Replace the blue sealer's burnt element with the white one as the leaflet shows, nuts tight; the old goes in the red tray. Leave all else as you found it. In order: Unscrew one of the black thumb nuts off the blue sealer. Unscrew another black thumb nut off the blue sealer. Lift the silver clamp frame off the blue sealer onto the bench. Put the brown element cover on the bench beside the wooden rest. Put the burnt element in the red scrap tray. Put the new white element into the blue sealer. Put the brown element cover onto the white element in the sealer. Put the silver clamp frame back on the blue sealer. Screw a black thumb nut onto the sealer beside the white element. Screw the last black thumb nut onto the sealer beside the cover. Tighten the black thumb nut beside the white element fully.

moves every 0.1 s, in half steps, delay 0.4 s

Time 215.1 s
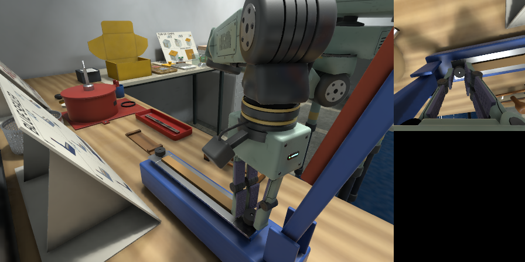C527 R522564308500600500467500594022e521519397

R498500500500606500500
R498500500500606500500
R498500500502598500500
R498500500502562500500
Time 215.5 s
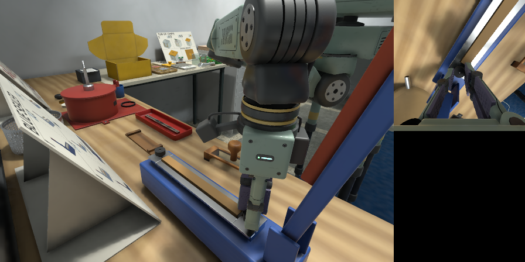C527 R522564308500600500543500590022e522515398

hold
R498500500500504500500
hold
hold
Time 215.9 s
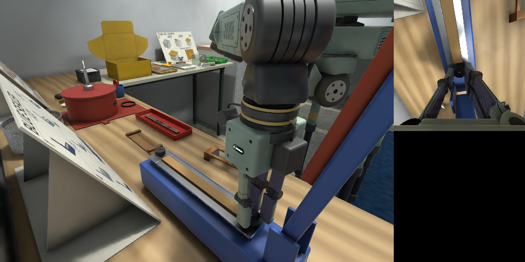C527 R521564308500600500589500545022e524511398

R498500500500500500510
R498500500500494500509
R498500500500458500500
R500500500500416500500
R502500500500398500500
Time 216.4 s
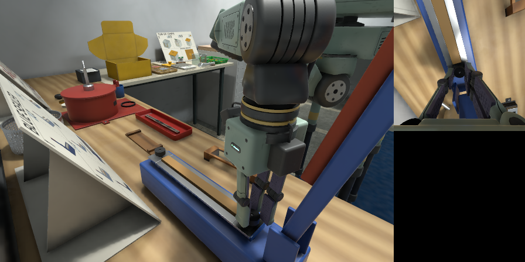C527 R521564308500600500590500544022e524510398

R502500500500394500500
R500500500500392502500
R502500500500392500500
R502500500500392500500
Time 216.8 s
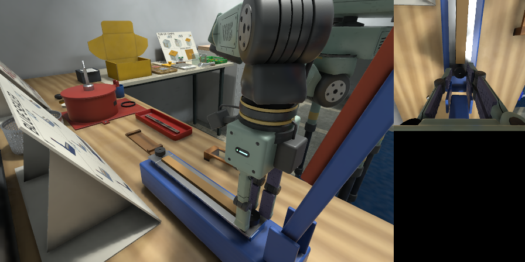C527 R521564308500600500558500581031e523513398

R500500500500392500500
R500500500500394500500
R500500500500394500500
R500500500500394500500
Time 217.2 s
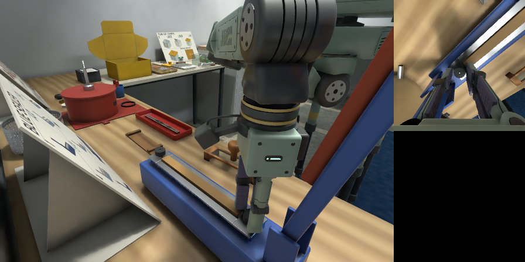C527 R521564308500600500483500598031e521518397

R502500501500392500500e494522493
R500500502500394500500
R500502500500402500500e498508500
R500500500500438500500
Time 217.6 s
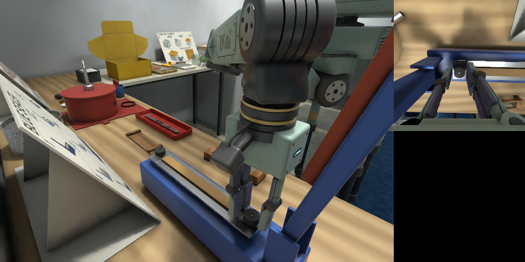C527 R521564308500600500418500557031e520522397

R500500500500476500500
hold
hold
R500500500500504500482
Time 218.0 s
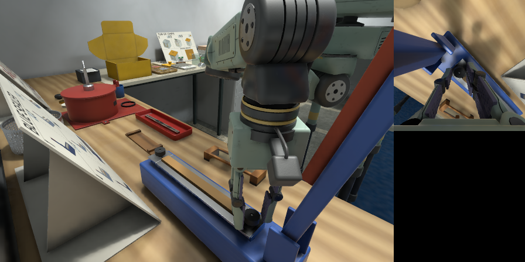C527 R522564308500600500400500495031e520524396

R500500500500512500500
R500500500500546500500
R500500500500584502500
R500500500500604500500
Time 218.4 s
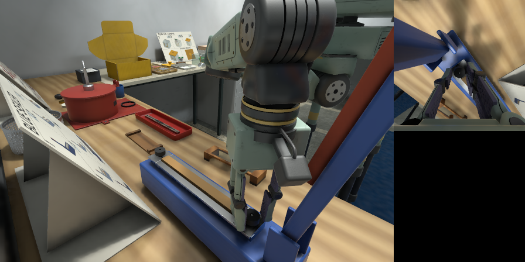C527 R522564308500600500400500494029e520524396

R500500502500604500500
R500500502500576500500
R500500502502552500500
R500500502502540500500
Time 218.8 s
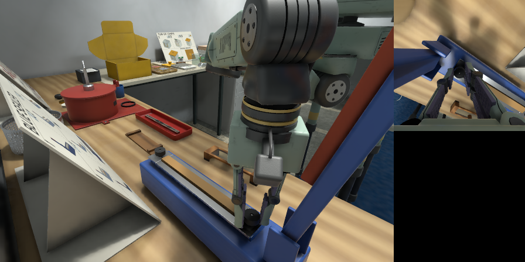C527 R521564308500600500410500544022e520521397

R500500500500494500500
hold
hold
hold
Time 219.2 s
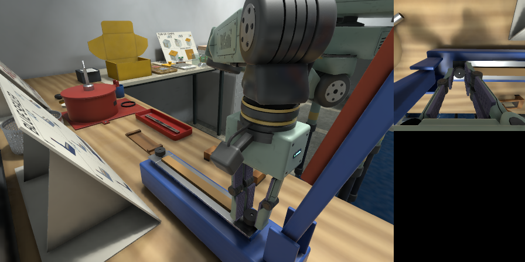C527 R521564308500600500438500578022e521519397

hold
R500500500500514500500
R500500500500528500500
R500500500500536500500
R500500500500536500500
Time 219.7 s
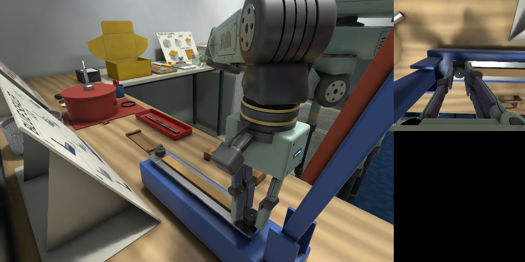C527 R521564308500600500431500572022e521520397

R500500500500524500500
hold
hold
R500500500500502500512
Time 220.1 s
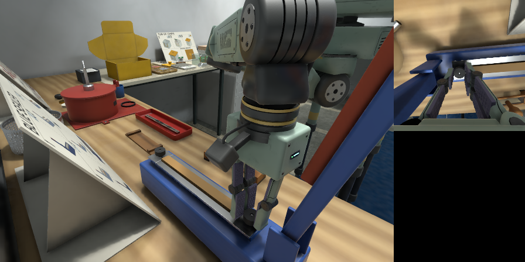C527 R521564308500600500446500584022e521518397

hold
hold
hold
hold
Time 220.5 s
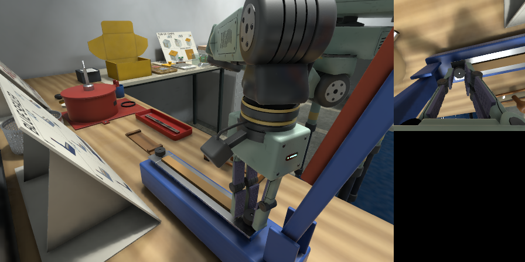C527 R521564308500600500452500587022e521518397

hold
R500482502500494500500
R495464505500484500500
R479456522500458500500
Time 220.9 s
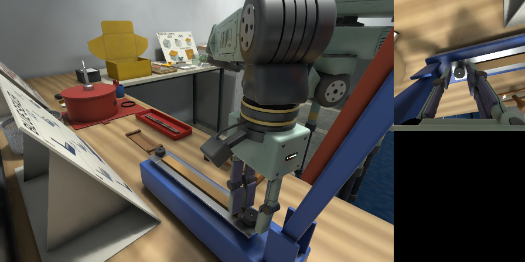C527 R521564308500600500452500588034e521518397

R461464541500430502500
R453472551499410502500
R455482549499404502500
R457490548500400502500
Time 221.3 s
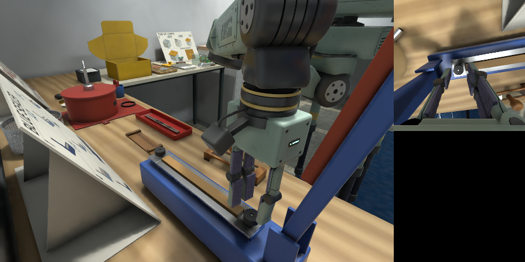C527 R520558310500600500440500580034e522516398

R458494546502398501500
R460496543502398501500e492506535
R461498541502400501500e497496536
R461496541503400503500
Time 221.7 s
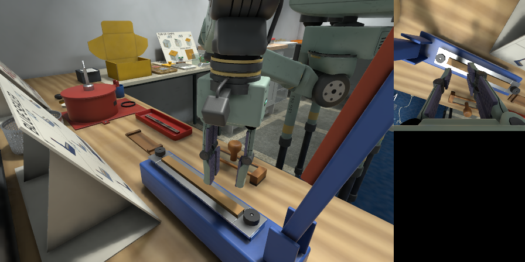C527 R510553321499600498403499523034e519518408

R463498540502400501500
R461500541502398501500e501494535
R461500541502400501500e503492534
R461498543502400501500e500500531
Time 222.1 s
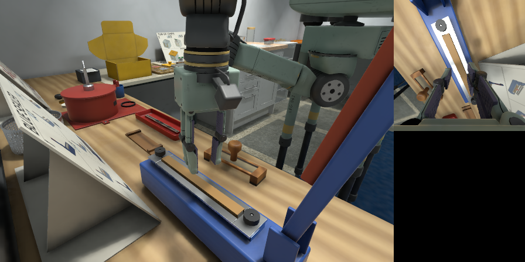C527 R502552330498600499413498450034e518519416

R460502545502398500500e502496532
R458504546502400500500e502500532
R455508549502400500500e499508529
R453516551502404500500e500502533
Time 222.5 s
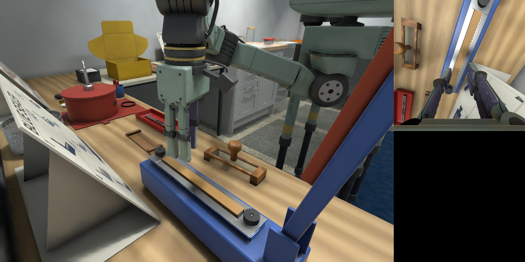C527 R493552339499600499471498404034e517519423

R455524551502414500500e500506533
R470526535502438501500
R484528517500464502500
R495518503500482500500
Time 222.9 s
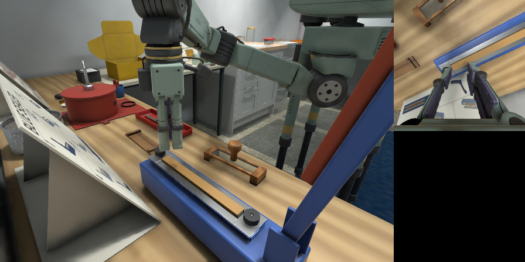C527 R484554350500600499542499409034e518520430

R499508502
hold
R500500500
hold
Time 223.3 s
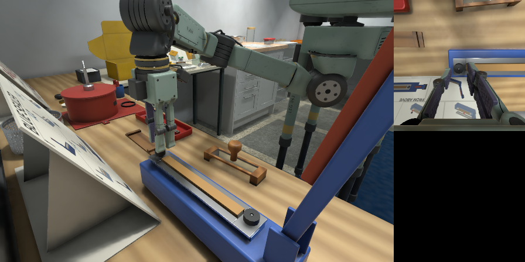C527 R480559355500600500568500427034e517523433

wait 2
R500508500500500500497
R500516500
R498522500
R500518500
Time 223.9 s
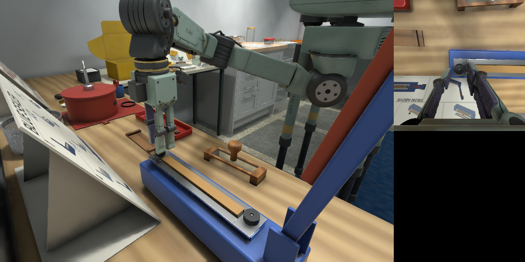C527 R480560355500600500569500427034e517523433

R500512500
hold
R500500500
hold
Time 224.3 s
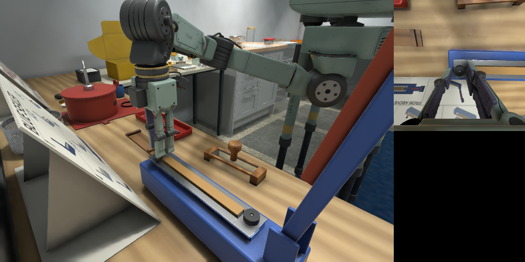C527 R479563355500600500568500427031e517525434

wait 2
R500500500500504500482
R500500500500512500500
R500500500500550500500
R500500500500592500500
R500500500500610500500
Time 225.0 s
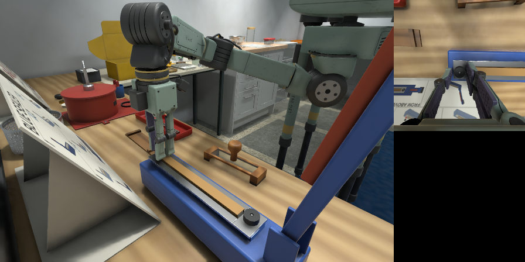C527 R479564355500600500568500427031e517525434

R500500500500616500500
R502500500500616500500
R502500500500614500500
R502500500500614500500
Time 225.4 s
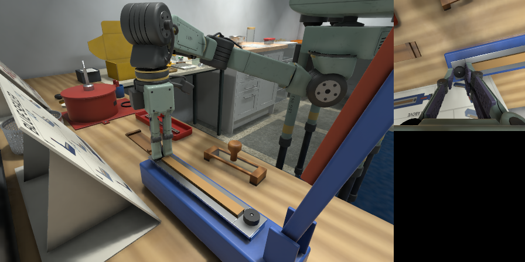C527 R480564355500600500529500404022e517523434

R502500500500616500500
R501500498500616500500
R501500498500616500500
R500500498500614500500
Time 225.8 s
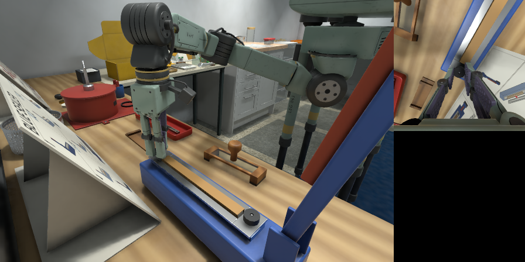C527 R480564355500600500447500415022e519519435

R500500498500616500500e503490497
R500500498500616500500
R500500498500616500500e503490497
R499500496500618500500e497506497
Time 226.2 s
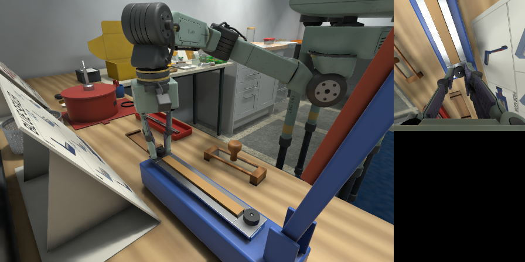C527 R480564355500600500401500484022e520514435

R499500496500618500500
R499500496500616500500e500502498
R500500498498614500500e496506499
R498500499500614502500
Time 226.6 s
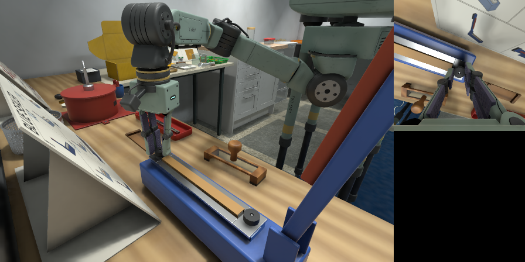C527 R480564355500600500422500563022e521514434

R498500499500618502500e500500500
R498500499500616500500e498506500
R498500499500616500500
R498500499500616500500e500502500
